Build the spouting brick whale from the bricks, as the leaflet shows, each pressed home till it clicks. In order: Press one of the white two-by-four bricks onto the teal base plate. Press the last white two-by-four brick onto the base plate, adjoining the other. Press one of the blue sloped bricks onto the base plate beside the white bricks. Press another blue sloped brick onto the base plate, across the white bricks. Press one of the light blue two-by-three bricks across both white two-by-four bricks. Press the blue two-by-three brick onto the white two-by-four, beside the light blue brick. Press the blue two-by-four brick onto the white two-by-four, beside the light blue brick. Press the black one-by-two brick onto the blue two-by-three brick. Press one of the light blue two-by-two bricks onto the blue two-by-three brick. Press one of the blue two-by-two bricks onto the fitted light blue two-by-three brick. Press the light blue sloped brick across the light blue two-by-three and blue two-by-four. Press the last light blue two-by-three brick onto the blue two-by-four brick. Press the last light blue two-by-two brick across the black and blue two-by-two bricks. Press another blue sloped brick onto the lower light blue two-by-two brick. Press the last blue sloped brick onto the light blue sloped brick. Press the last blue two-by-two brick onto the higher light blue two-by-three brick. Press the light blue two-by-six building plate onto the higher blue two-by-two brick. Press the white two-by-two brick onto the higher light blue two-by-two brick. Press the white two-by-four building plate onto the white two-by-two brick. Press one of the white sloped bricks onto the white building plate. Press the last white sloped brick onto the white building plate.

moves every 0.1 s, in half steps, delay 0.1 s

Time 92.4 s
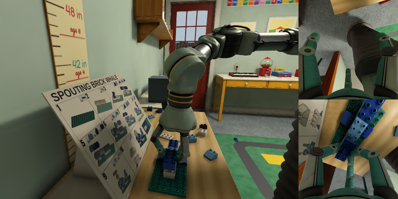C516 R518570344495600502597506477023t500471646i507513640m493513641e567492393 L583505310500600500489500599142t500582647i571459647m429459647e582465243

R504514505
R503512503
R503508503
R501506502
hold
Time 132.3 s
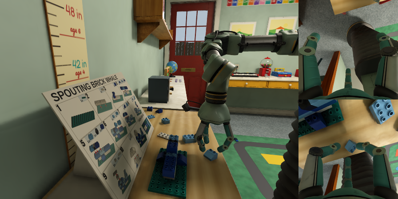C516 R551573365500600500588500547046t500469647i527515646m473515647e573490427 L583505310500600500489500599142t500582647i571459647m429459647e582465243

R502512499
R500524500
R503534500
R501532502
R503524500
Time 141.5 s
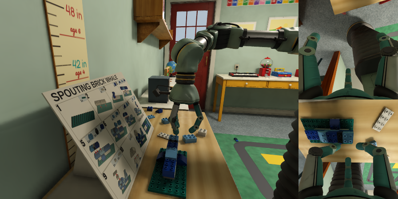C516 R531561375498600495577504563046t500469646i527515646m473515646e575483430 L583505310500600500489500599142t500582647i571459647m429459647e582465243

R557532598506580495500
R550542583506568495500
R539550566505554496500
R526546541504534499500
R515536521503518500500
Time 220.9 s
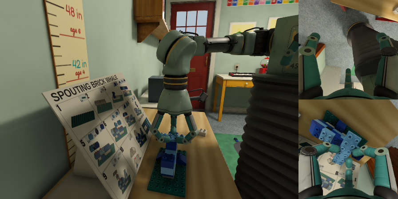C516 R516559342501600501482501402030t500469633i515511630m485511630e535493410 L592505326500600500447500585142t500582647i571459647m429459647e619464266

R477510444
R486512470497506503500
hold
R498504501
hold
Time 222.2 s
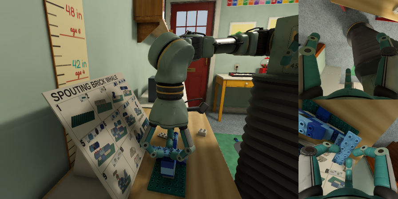C516 R513562334501600499477500403030t500469633i515511630m485511630e538495401 L592505326500600500447500585142t500582647i571459647m429459647e619464266

R503504503509500498500
R503512500516502497500
R503514500516502497500
R504510502
hold
hold
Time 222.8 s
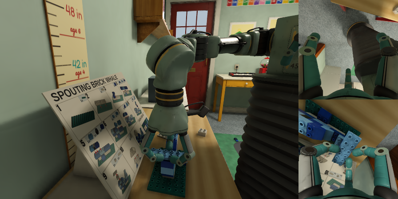C516 R513564334502600507477508403030t500469633i515511630m485511630e541495395 L592505326500600500447500585142t500582647i571459647m429459647e619464266

R503502503506500498500t500507497i498495498m503496498
R501506502510500497500t500510496i494493495m507493495
R503508500515498496500t500510495i493493494
R504508502516498497500t500512495i493493495m507493495
R504508502
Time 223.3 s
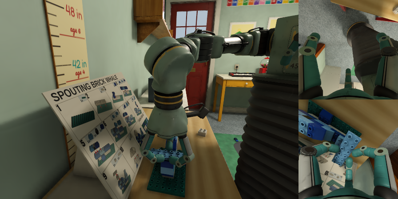C516 R513565334504599513477514404026t500468633i512510628m488510628e545495387 L592505326500600500447500585142t500582647i571459647m429459647e619464266

R504510505507500499500
R505512506509500498500
R505510506510500497500
R506510508509500498500
R508508509t500510495i503497502m498497502
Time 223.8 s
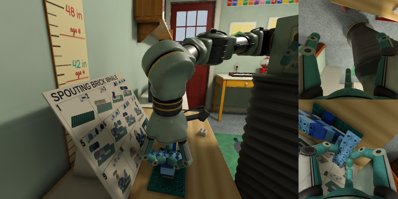C516 R512566333506597521477522405022t500468634i508509626m491509626e554498375 L592505327500600500447500585142t500582647i571459647m429459647e619464266

Rt500507497i506499504m494500504
Rt500505498i508500505m493500505
hold
Rt500504499
Ri503499501m497499501
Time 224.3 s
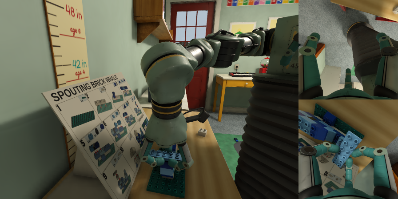C516 R512566334506597523477524406027t500469632i513510629m487510629e554498375 L592505327500600500447500585142t500582647i571459647m429459647e619464266

R508498509
hold
hold
R509498511
R509496511
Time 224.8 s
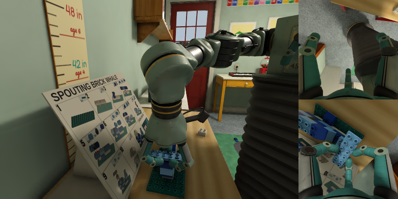C516 R512566333506597523477524405028t500469633i514510630m486510629e554498375 L592505326500600500447500585142t500582647i571459647m429459647e619464266

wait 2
Rt500505498i500498500m500498500
hold
Ri501498500m499499500
Rt500501501i507502504m493502504
Rt500498502i514506507m486506507
Rt500496503i516508507m484507507
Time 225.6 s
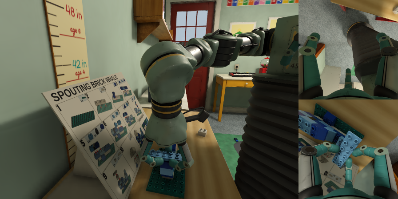C516 R512566333506597522477523405030t500469634i516511631m484511631e553497376 L592505326500600500447500585142t500582647i571459647m429459647e619464266

Rt500496502i516508506m484508506
R509500511i508504502m492504502
Ri503501501m497502501
hold
R509498511498500501500
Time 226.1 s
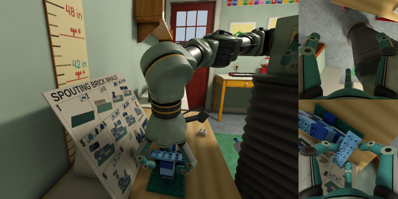C516 R512566333506597522477523405056t500465636i532518637m468518637e553498376 L592505326500600500447500585142t500582647i571459647m429459647e619464266

R510500510496500501500i499500500
R509502511493500501500
R509500511490500503500
R506496511487500503500t500499501
R506492511485500504500
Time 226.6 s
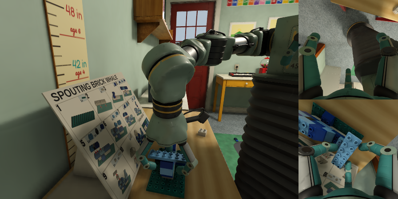C516 R513567334504598518477518404056t500465636i531518638m468518637e547496384 L592505326500600500447500585142t500582647i571459647m429459647e619464266

R505486509484500503500
R505478506483500504500
R505474506483500504500t500509496i493496495m508495495
R506478511485500504500t500512496i490494495m511494495
R506484513488500502500t500511496i490494496m510494496
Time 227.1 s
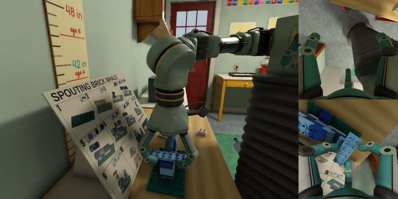C516 R513563334501600506477506403044t500471634i526515634m474515634e540494396 L592505326500600500447500585142t500582647i571459647m429459647e619464266

R504488515491500502500i493495498m508495498
R504490515491500502500i489494499m510494499
R504492515491500502500t500501500i495497500m505497500
R505492512t500502500i496498500m504498500
Rt500506500i497498500m503498500
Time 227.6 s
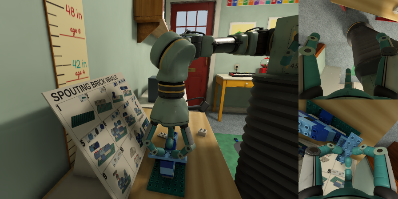C516 R513561336500600500477500403024t500477633i516509633m484509633e537494404 L592505326500600500447500585142t500582647i571459647m429459647e619464266

Rt500505500m503498500
Rt500505500
R504498505t500504500
Rt500501499i498499499m502499499
Rt500504497i493496496m506496496
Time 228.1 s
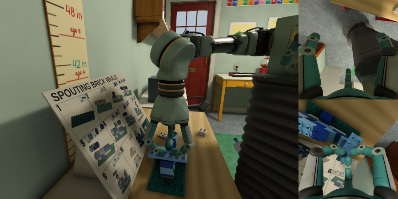C516 R514561336500600500477500403015t500484633i513507633m487507633e537494404 L592505326500600500447500585142t500582647i571459647m429459647e619464266

Rt500501499i498499499m502499499
Rt500504498i495497497m505497497
Rt500500502i504502502m497502502
hold
Rt500499502
Ri502501501
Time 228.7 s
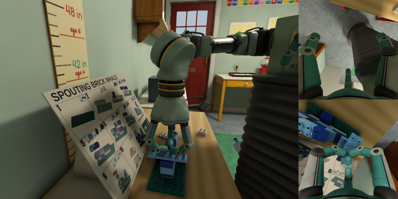C516 R514561337500600500477500403011t500485632i512507632m489506632e537494404 L592505326500600500447500585142t500582647i571459647m429459647e619464266

hold
R500498503
R498500504
R497504503
R500506503
R501508504
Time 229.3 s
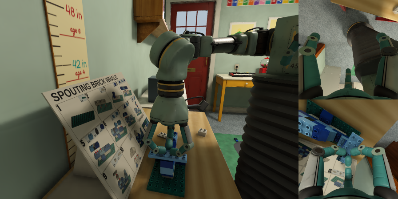C516 R513561336500600500477500403013t500485633i513507632m488507632e537495404 L592505326500600500447500585142t500582647i571459647m429459647e619464266

R503510503
R501512504500502500500
R503512503
R502512506m499501501
Ri500500501
